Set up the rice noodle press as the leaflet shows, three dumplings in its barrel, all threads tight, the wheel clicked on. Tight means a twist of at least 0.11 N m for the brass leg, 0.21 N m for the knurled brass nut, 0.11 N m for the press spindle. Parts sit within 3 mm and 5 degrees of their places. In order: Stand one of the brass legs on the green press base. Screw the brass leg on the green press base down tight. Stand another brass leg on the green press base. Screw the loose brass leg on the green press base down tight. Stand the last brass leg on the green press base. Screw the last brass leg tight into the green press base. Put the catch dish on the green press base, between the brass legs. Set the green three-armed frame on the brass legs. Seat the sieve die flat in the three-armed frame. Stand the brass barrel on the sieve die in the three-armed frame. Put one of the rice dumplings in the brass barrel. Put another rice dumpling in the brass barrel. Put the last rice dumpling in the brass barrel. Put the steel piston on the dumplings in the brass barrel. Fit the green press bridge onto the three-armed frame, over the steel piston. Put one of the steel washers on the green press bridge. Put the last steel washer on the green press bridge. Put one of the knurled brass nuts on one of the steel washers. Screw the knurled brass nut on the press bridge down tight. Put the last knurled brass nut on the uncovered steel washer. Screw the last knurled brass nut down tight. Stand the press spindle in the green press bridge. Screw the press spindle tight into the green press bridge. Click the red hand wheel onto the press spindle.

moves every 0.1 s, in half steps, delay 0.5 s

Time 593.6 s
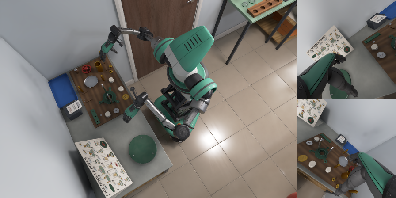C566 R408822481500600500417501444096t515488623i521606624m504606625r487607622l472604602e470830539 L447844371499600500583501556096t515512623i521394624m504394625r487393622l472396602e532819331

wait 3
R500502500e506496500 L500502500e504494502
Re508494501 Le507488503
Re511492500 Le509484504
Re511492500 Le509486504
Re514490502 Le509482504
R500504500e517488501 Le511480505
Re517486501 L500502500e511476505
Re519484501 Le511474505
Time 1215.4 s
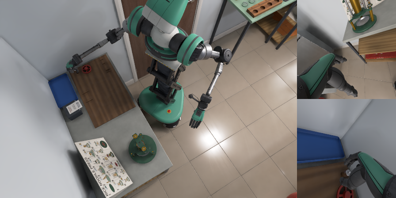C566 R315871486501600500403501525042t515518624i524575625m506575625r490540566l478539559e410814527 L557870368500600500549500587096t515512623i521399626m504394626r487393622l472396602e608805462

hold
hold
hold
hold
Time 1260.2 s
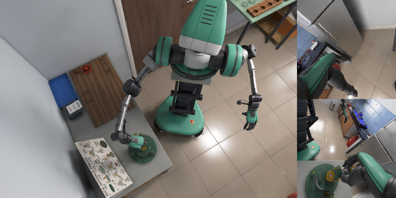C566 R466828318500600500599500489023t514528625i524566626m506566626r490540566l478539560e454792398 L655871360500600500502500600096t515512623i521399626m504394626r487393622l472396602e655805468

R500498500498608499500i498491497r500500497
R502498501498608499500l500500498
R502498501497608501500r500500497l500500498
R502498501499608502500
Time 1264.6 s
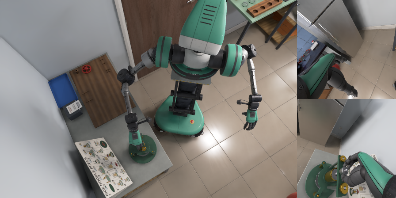C566 R465829319500600500496500400021t515529624i524566625m506565624r491540558l479540553e443802422 L655871361500600500502500600096t515512623i521399626m504394626r487393622l472396602e655805468

Rt500501500i500501500m500501500r501499500l500499501
R498500499502472501500t500500499i500502500m500502500
R497498501503422499500t501499499i500503500m500503500
R497498501503396499500i500503500m500503500
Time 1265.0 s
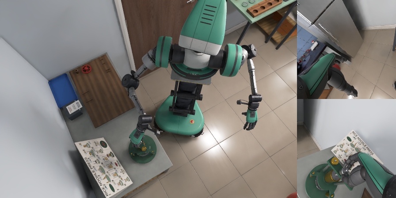C566 R465829319501600499425500434021t515529624i524565625m506565624r490542557l478541552e453806411 L655871361500600500502500600096t515512623i521399626m504394626r487393622l472396602e655805468

R497498501501388498500t500499500
R497498501501388498500
R498496499499390497500
R499496497499390497500t500499500i500501500m500501500r499500503l501500502
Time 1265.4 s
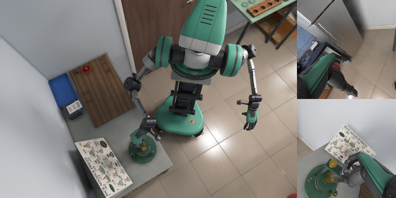C566 R465829318499600500434500425025t515526624i524567625m506567624r491541557l478540552e451805413 L655871360500600500502500600096t515512623i521399626m504394626r487393622l472396602e655805468

R498498499501390498500t500498501m500502501r499499504l500500502
R498500499502388496500i500502501r499500507l501499505
R501502498500388496500r500500505l500499504
R503502499499390497500l501499504
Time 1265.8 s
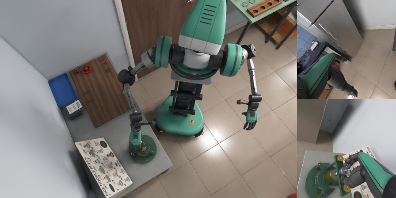C566 R465828319499600501511501401029t515525624i524569625m506569624r491541557l478540553e443800422 L655871361500600500502500600096t515512623i521399626m504394626r487393622l472396602e655805468

R503500499501392498500t500502500i500499500m500499500r500500503
R502498501501424498500t500506500i500494500m500495500l500500502
hold
R499498502502498501500t500505500i500494500m500495500
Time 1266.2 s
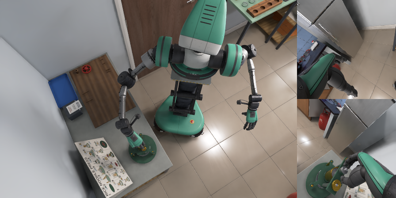C566 R465829319499600500581501442033t515523624i524571625m506571625r490540563l479539557e446797411 L655871361500600500502500600096t515512623i521399626m504394626r487393622l472396602e655805468

R499498502500508500500t500502500i500498500m500495500
R498500499500540500500t500504499i500497499m500498499
R498500499500580500500t501509497i499495498m500496498r500500498l501501498
R497500501500602500500t502514496i499492498m500494497r500500497
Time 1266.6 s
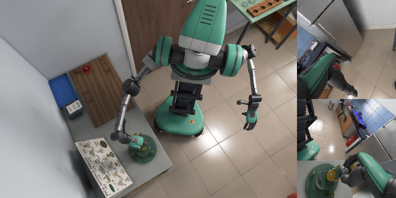C566 R465829318500600500600500492025t515528625i524567626m506567626r490540566l479539560e454791398 L655871360500600500502500600096t515512623i521399626m504394626r487393622l472396602e655805468

R497498501498608499500t502514496l501500497
R499498502497608501500r500500497l501500497
R500498500497608501500i498491497m500494497r500500497
R501498498498608499500r500500497l500500498
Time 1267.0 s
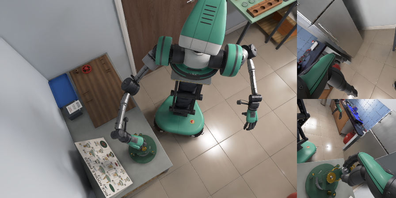C566 R465829318500600501593501462022t515529624i524566626m506566625r490540566l479539560e449795405 L655871360500600500502500600096t515512623i521399626m504394626r487393622l472396602e655805468

R503498499498608499500r500500497l500500498
R501498498500608500500
R501498498500608500500m500495498r500501497l500501498
R501498498499610502500e543520442
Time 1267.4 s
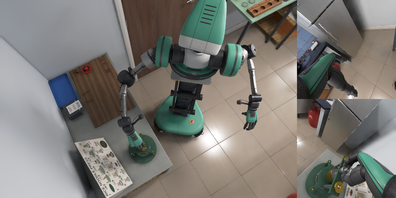C566 R465829319499600501536501407021t515530624i525566626m506565625r490540562l479540556e442799421 L655871361500600500502500600096t515512623i521399626m504394626r487393622l472396602e655805468

R501498498499608502500
R501496498501576503500m499495499r500501498l500501498
R501496498501534503500
hold
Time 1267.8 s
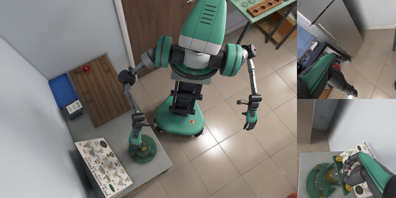C566 R465829319501600500457501410021t515529624i524565625m506564624r490540559l479540554e446803418 L655871361500600500502500600096t515512623i521399626m504394626r487393622l472396602e655805468

Rt504514496i499493498r499501499l500501499
hold
Rt503513496i499494498m500496498
Rt501506498i499497499m500498499
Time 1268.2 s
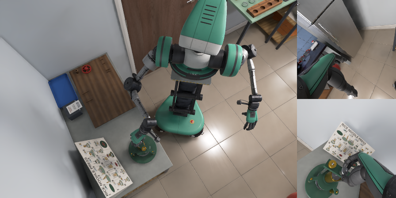C566 R466829319500600500416500446021t514529624i524565625m506564625r490541557l478541551e454806409 L655871360500600500502500600096t515512623i521399626m504394626r487393622l472396602e655805467

R498498499500494500500t499500500i500501500m500501500r501499500l500499500
R498496499501464498500t500499500
R498496499503424499500t500499500i500502500m500502500
R499498502503402499500t500499500i500503500m500503500
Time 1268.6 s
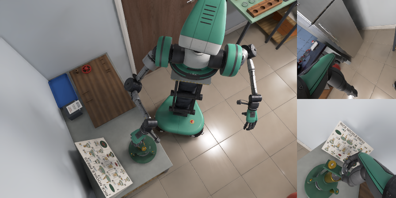C566 R465829319500600500416499446021t515529624i524565625m506564625r490542556l478542551e455806408 L655871361500600500502500600096t515512623i521399626m504394626r487393622l472396602e655805468

R499498502501396498500t500497500i500504500m500504500
R497498501499394497500i500504500m500505500r500500503l501498502
R498498499499396497500r500499504l501498505
R498498499501396498500m501502500r499499507l501499504
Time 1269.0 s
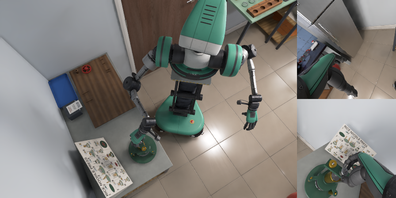C566 R465829318500600500434500425025t515526625i524566625m505565625r491541556l478541551e450805413 L655871360500600500502500600096t515512623i521399626m504394626r487393622l472396602e655805467

R500500500501396498500l500500506
R500500500499396497500l500500504
R500502500499394497500r500500502l500500504
R501502498501394498500r500500502
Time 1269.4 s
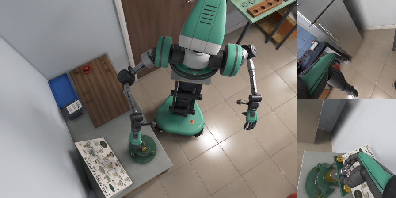C566 R465829319499600501506501400032t515523624i524570625m505570625r491541558l478540553e442799422 L654871361500600500502500600096t515512623i521399626m504394626r487393622l472396602e655805468

R503502499501398498500t500502500r500500503
R504500500501428498500t500506500i500494500m500494500r500500502
Ri500490500m500490500
R499498502500498500500t500505500m500493500
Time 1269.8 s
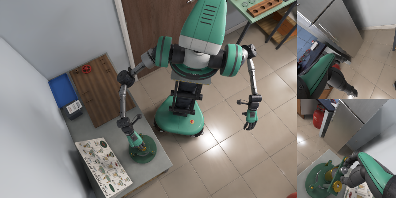C566 R465829319499600500575501434033t515523624i524571625m506571625r490540564l478539558e445797414 L655871361500600500502500600096t515512623i521399626m504394626r487393622l472396602e655805468

R498498504500510500500t500505500i499501500m500501500
R497500503500540500500t501505499i499499499m500499499
R496500500500580500500t502510497i499496498m500495498r500500498l501500498
R497500501500602500500t503514496i499491498m499492497r500500497
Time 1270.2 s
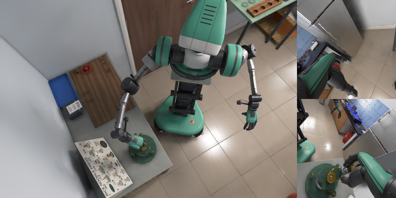C566 R465829318500600500598500480024t515527625i524566625m506566625r490540566l478539560e452792401 L655871360500600500502500600096t515512623i521399626m504394626r487393622l472396602e655805468

R499498502500608500500t502512496l501500497e460510581
R500498500498610499500r500500497
R502498501498610499500r500500497l501500498
R502498501498608499500l500500498
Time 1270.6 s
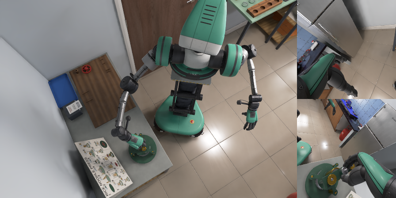C566 R465829318499600500587501451022t514529624i524567625m507566625r490540566l478539559e447796409 L655871360500600500502500600096t515512623i521399626m504394626r487393622l472396602e655805467

R503498499497606501500r500500497l500500498
R503498499499608502500
R501498498499610502500t502513497m500496499r500501497l500501498
R501498498499610502500
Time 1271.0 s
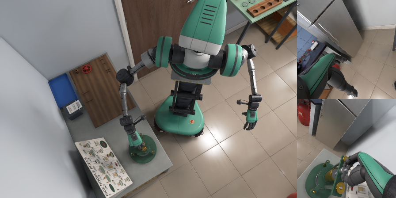C566 R465829319500600501524501403020t515530624i524566626m506564625r490540562l479540556e441798422 L655871361500600500502500600096t515512623i521399626m504394626r487393622l472396602e655805468

R503496497501608503500t507513497r500501498l500501498
R506496496501576503500
R506496496501532503500t511513497i498493498r500501499l500501498
hold
